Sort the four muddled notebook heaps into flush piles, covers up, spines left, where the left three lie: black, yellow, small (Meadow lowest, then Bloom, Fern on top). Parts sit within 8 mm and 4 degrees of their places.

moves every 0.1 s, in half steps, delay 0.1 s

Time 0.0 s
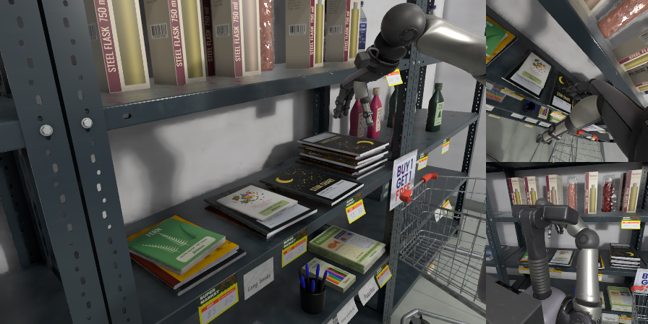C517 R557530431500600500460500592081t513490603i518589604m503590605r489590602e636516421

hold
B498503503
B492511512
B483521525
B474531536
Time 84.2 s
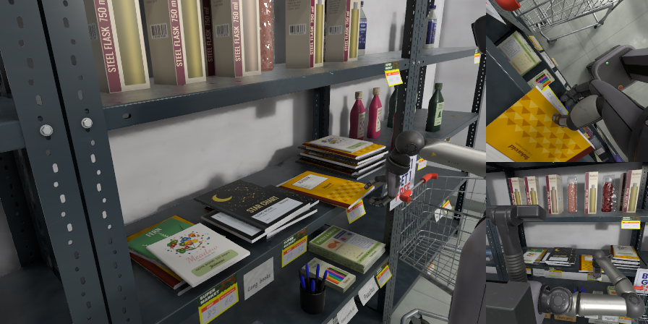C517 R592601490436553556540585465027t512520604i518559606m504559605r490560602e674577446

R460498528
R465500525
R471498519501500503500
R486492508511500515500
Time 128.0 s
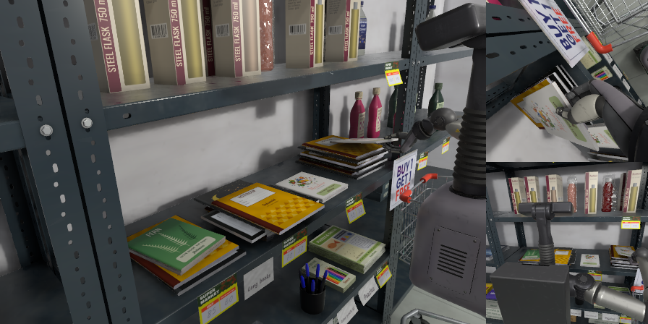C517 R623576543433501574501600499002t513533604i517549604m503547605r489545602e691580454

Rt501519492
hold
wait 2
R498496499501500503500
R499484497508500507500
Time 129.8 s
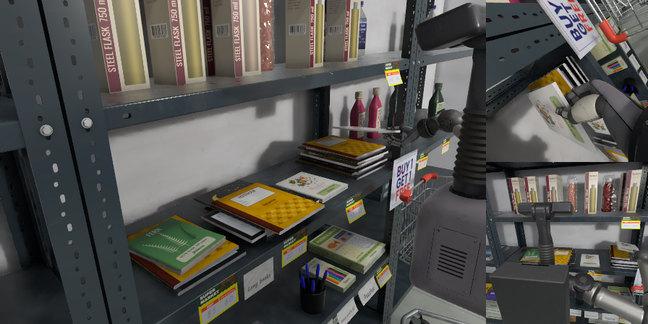C517 R623567541434481573487598514003t514533604i517549604m504547605r490544602e691584449

B487551501
Rt499519491m500491496r500499500 B485558501
B484559500
B485556500
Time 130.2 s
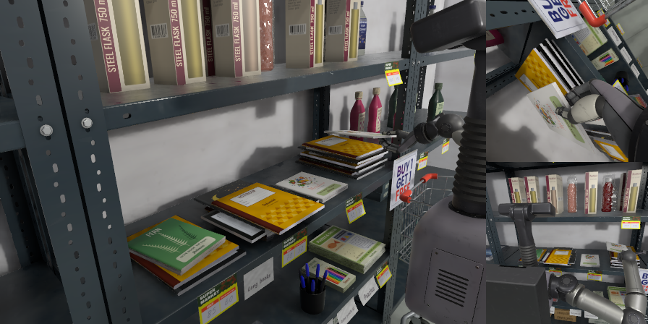C517 R612567522434481573487598514003t513533604i517549604m504547605r489545602e680584431

B487549500
B490540501
B493527501
B497512500
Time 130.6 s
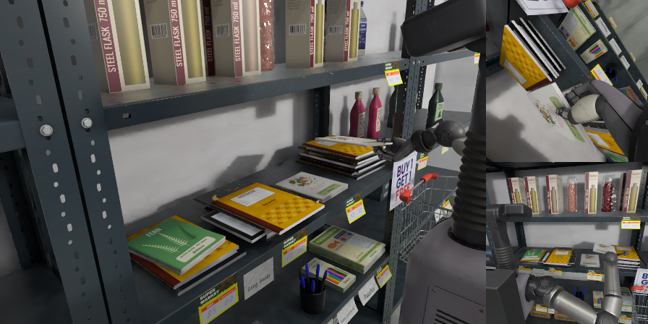C517 R601567503434481572487598514003t513533604i517549604m504547605r489545602e669584412

hold
hold
hold
hold
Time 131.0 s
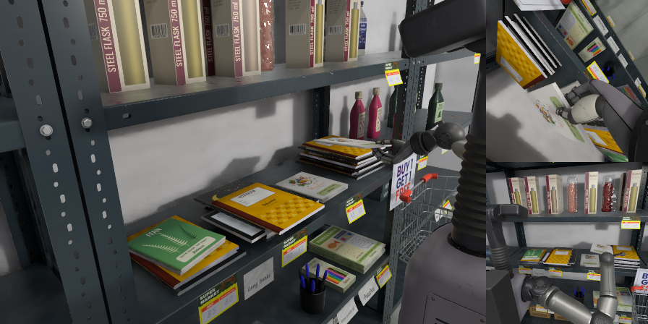C517 R600567501434481573487598514003t513533604i517549604m504547605r489545602e667584409

hold
hold
hold
R463528480500498500500
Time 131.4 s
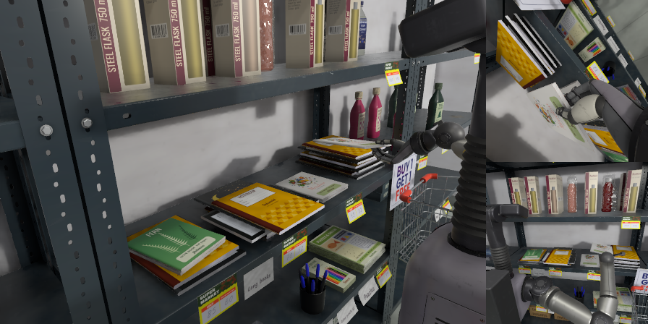C517 R599567500434481573487598514003t513533604i517549604m504547605r489545602e667584409

R430558459500494500500
R408586449500492500500t498519492m500490495
R414592451500492500500
R439586469492494493500
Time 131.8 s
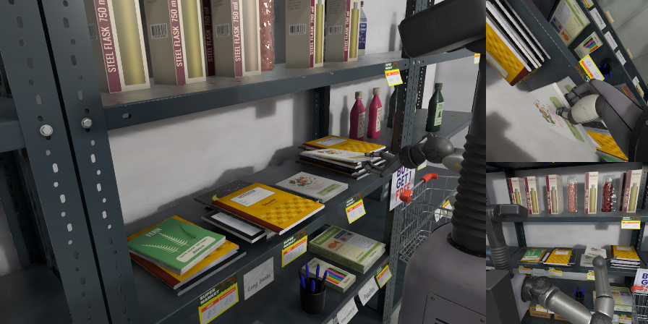C517 R590575496432481571487598514003t513532604i517549604m503547605r489545602e668584408

R465574485486496486500
R486554497480498480500
R494540500478500479500
R496520500485500484500
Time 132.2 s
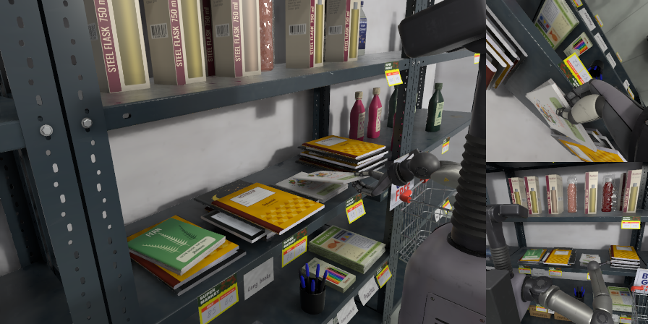C517 R582590492429493570495600505003t512532604i517548604m503547605r489545602e667583410

Rt500515494i500494498m501493497
R498502499497500497500t500505498i500498499m500498499r500499500
R500500500t500499500i500501500m500501500r500501500
Rt500498500i500503500m500502500r500502500
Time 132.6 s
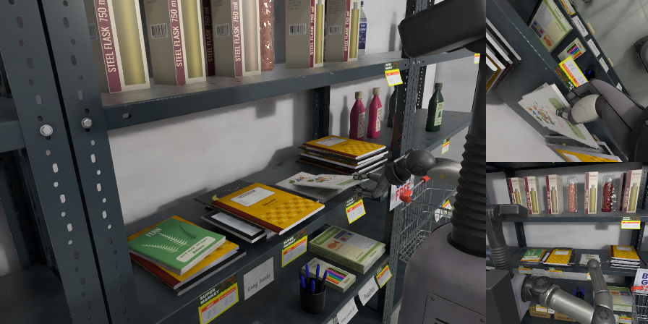C517 R582592492429501570500600499004t512531604i517548604m502547605r489546603e666581413

Rt500497500i500504501m500503500r500503500
Rt500497500i500505501m500504500r500504500
Rt501490500i500510501m500511500r500511499
Ri500507501m501509500r500511499
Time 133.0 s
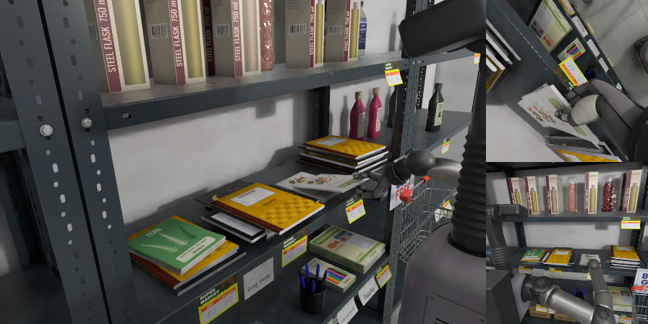C517 R582592492429501570500600499012t511527604i517553605m502552606r489551603e666581413

Ri501504500r501509498
Rr501507499
Rr501501500
Rr500499501
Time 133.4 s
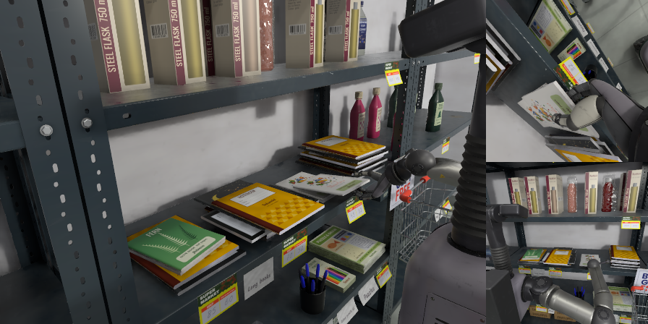C517 R582592492429501570500600499027t512520604i518559605m503560606r490561601e666581413

R498500499
R496502499494500493500
R496508500487500484500i500499500r500499500
R492512504474500473500
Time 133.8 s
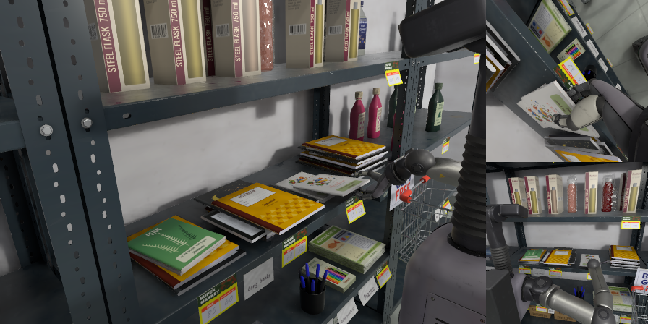C517 R582593492429503570502600497028t512519604i518559605m503560606r490560602e666581413

R491518507465500463500
R488520508459500457500
R488520508457500456500
R489516507463500461500i500499501m500499500
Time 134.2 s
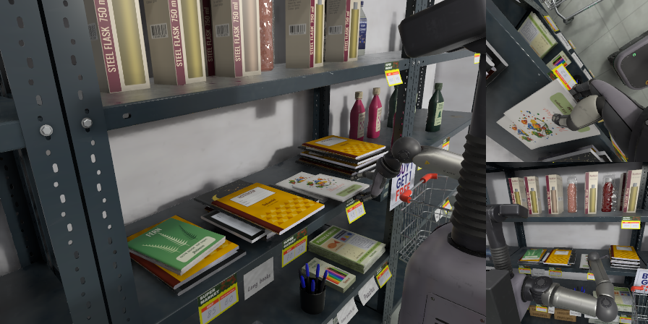C517 R581597493433532567523595477028t512519604i518559605m503560606r490560602e661578423

R492512504473500471500
R500506496485500484500
R509502488
R518498481i500500499
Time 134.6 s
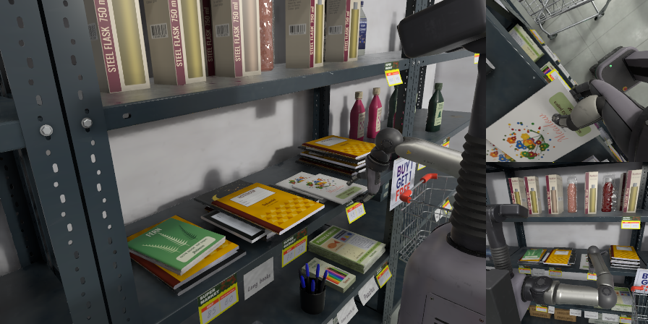C517 R581600494439553560537585463027t512519604i518558606m503559606r490560602e653576433

R524498475i500501499
R524498475
R522500476
hold
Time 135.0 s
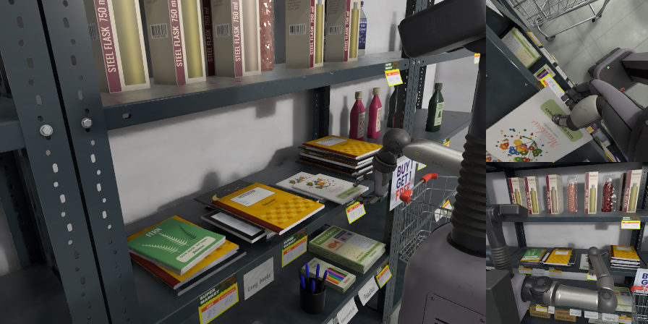C517 R585600490439553560537585463027t512519604i518559605m503559606r490560602e656577429

hold
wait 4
R500498500
hold
hold
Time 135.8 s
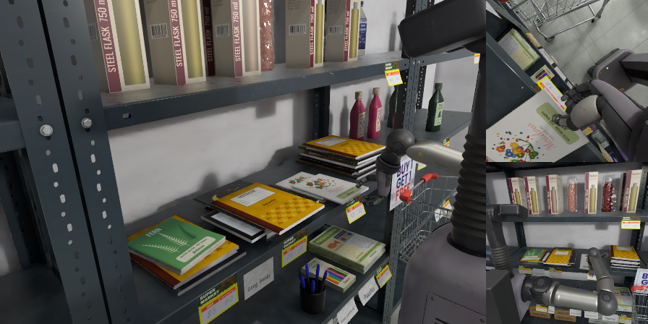C517 R586600489440553560537585463027t512519604i518559605m503559606r490560602e658577428

hold
R503490482497488497500
R502484467496476494500
R487476472494468493500
R468476488496468494500
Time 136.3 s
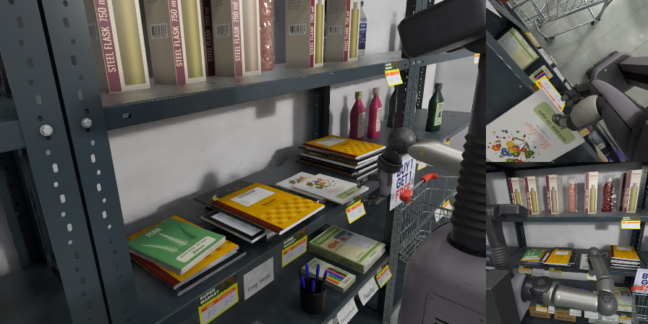C517 R586599486437554556540584464027t512519604i518559605m503559606r490560602e658577427

R455482511498476495500
R454492526
R460496534
R461498537
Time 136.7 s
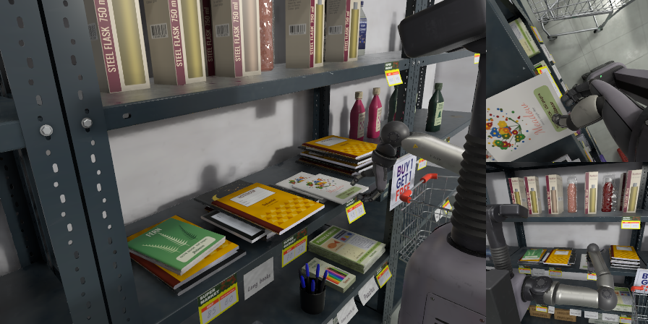C517 R581596485431557545548582469027t512519604i518559605m503559606r490560602e654576432

R460500538
R461500537i500499500
R466500534
R470498529500500500500
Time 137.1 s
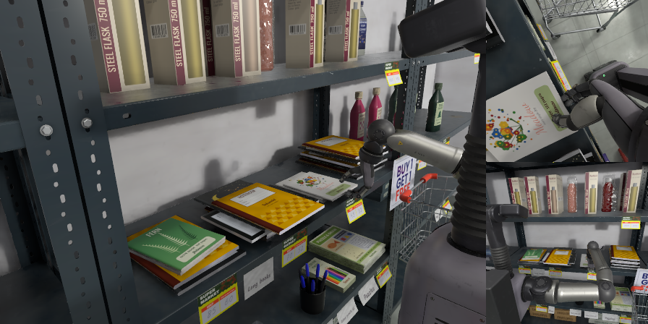C517 R574596493431557544548582469027t512519604i518560605m503559606r490560602e647574438

R477498521
R482498515
hold
hold
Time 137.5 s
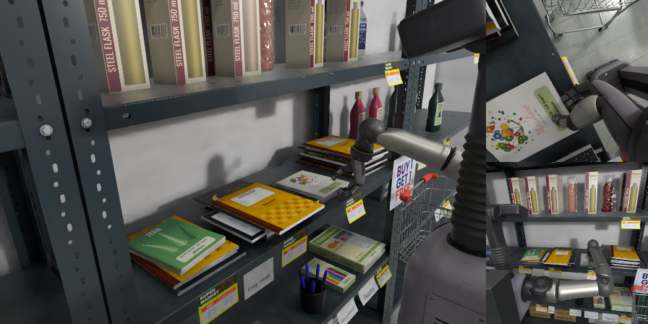C517 R570596497431558544548582469027t512519604i518559605m503559606r490560602e643573442

R505494493
R512484485501502503500
R520464469508512512500
R521442455516522521500
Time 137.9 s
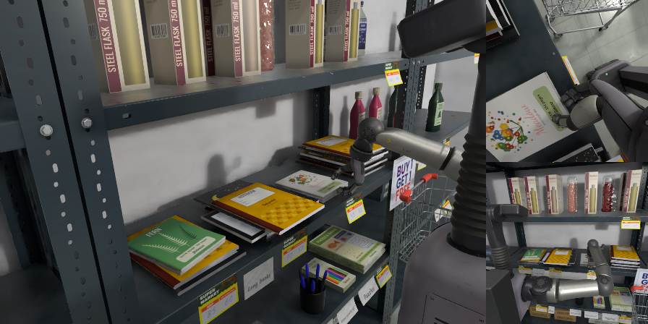C517 R569595497431558544548582469027t512519604i518559605m503559606r490560602e643573442

R520430446523532530500
R516432446527532531500
R510452463519524524500
R503474480510512512500
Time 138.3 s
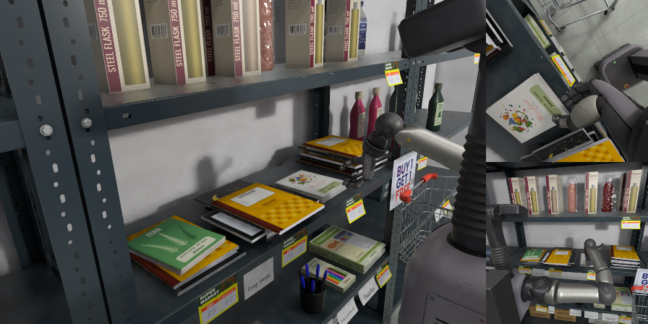C517 R573584490432541561531591473027t512519604i518559605m503559606r490560602e651575435

hold
hold
hold
R477496493507486488500
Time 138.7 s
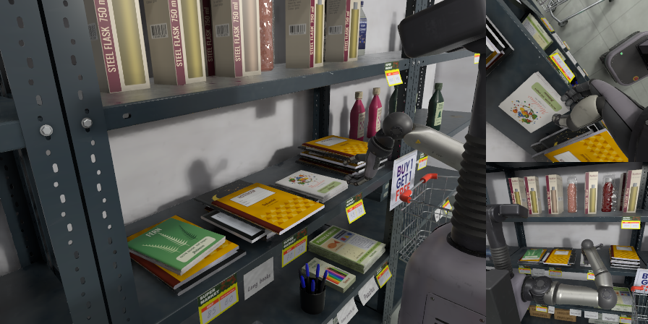C517 R574581487433534566524594476027t512519604i518559605m503559606r490560602e654576432

R454494487514470475500
R429490478525452462500
R414488474532440454500
R401486467540428449500
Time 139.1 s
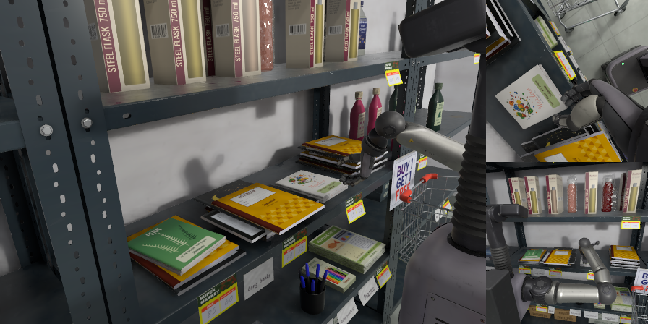C517 R568580486429538559538592486027t512519604i518559605m503559606r490560602e649574437

R391484466545420448500e418480555
R384484463551414451500
R376486460551412455500
R372486459551414461500
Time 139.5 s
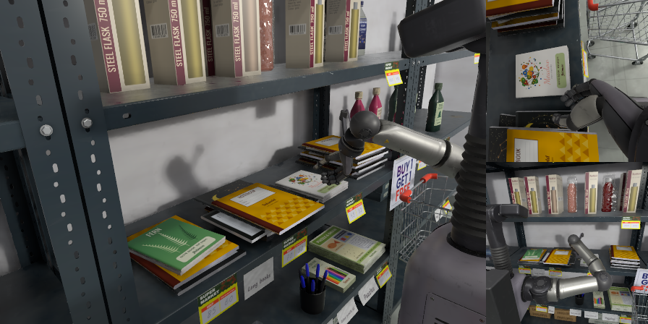C517 R550578480421550535560574531027t512519604i518559605m503559606r490560602e636570446

R369486455549418467500
R369488455544426474500
R367492455539436481500e405486520
R364496453531448486500e394490516
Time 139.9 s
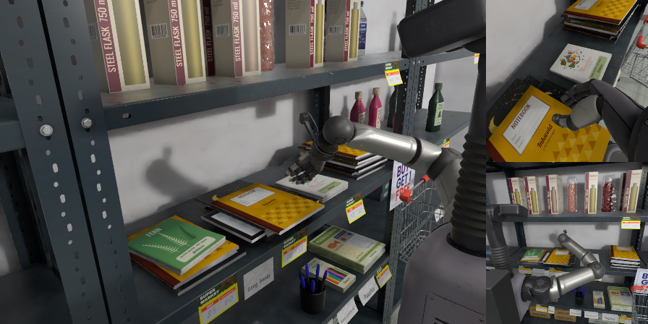C517 R530577473421559514549549572027t512519604i518559605m503559606r490560602e620567452

R356502450525458490500
R344506444522464493500
R331510439519466494500
R320512435519468494500
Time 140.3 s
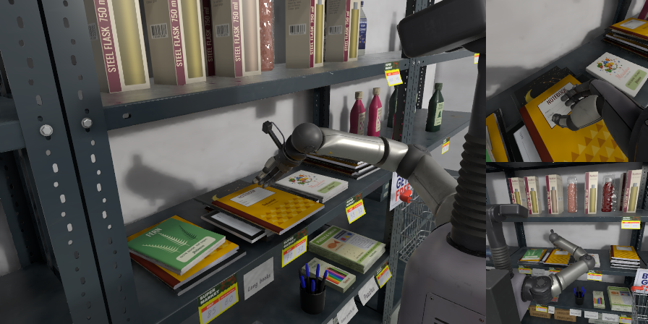C517 R503577464425566500525529592027t512519604i518559605m503559606r490560602e600564454

R314514432519468494500e342492454
R314518432517470496500e342500437
R318522434516474497500e347506419
R327524437513476499500e354512405
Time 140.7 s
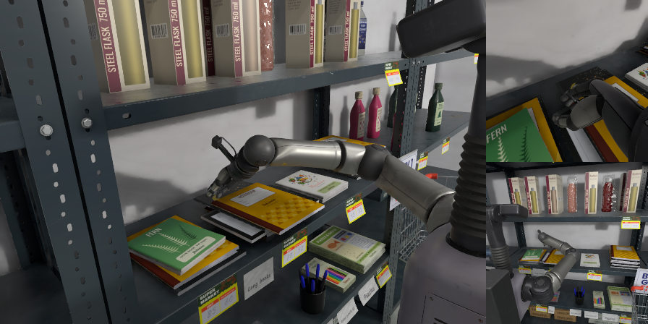C517 R475579455428569494509519598027t512519604i518559605m503559606r490560602e573562448

R338524442513478499500
R359526449511482500500
R379524457508486501500
R411524469506490502500
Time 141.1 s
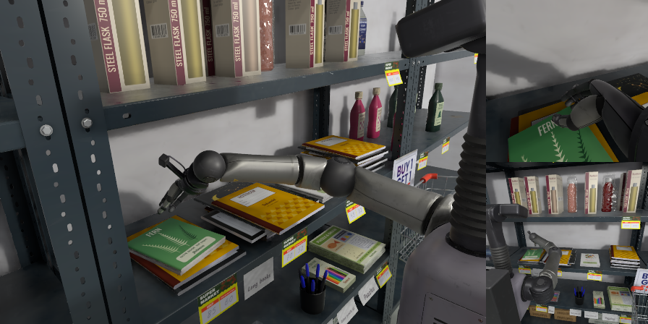C517 R443584443431572488494510599027t512519604i518559605m503559606r490560602e549564430

R440522478504494501500
R470516489
hold
hold
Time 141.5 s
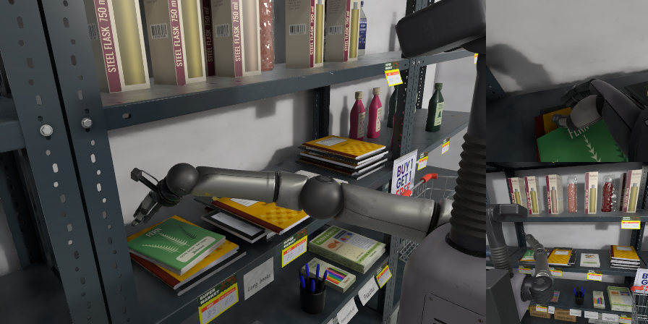C517 R430588439432572487488508599027t512519604i518559605m503559606r490560602e537567411

hold
R500498500
hold
hold
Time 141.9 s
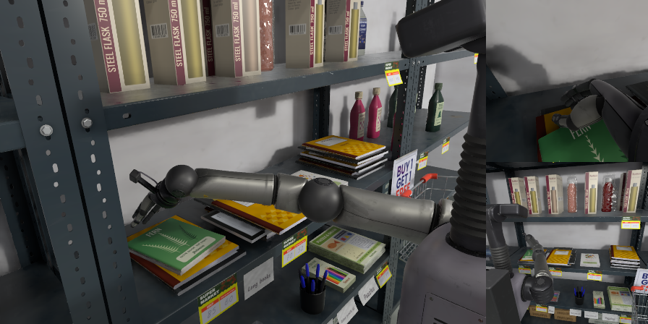C517 R430589439432572487489508599027t512519604i518559605m503559606r490560602e537567410

hold
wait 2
R503498499
hold
hold
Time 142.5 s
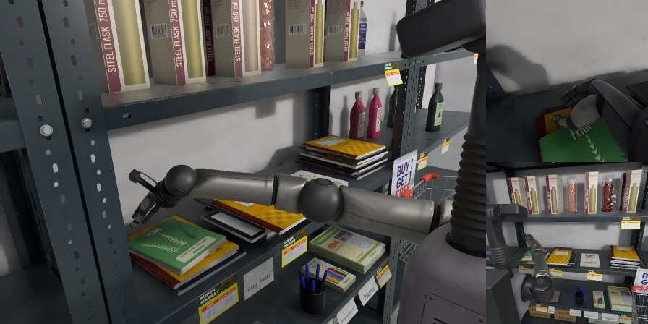C517 R430589439432572487489508599027t512519604i518559605m503559606r490560602e537567409

R503498497
hold
hold
hold
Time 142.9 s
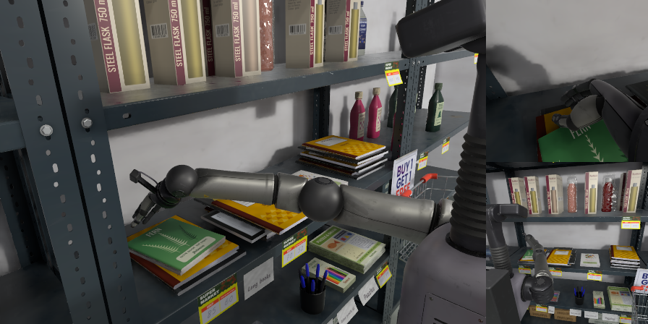C517 R430589439432572487489508599027t512519604i518559605m503559606r490560602e537567411

R501510498
R501522498
R501528498
R503524497
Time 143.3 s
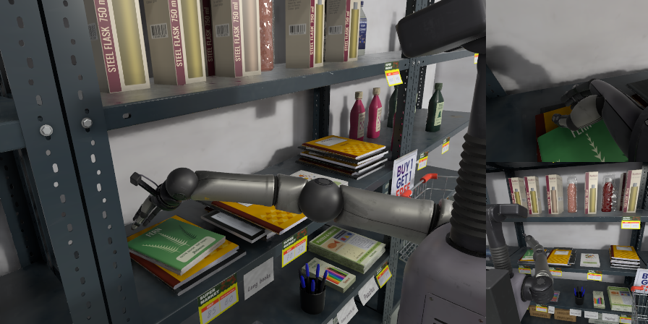C517 R430590439432572487489508599027t512519604i518559605m503559606r490560602e537568411

R515514484
R530506471
R541502460
R543498460
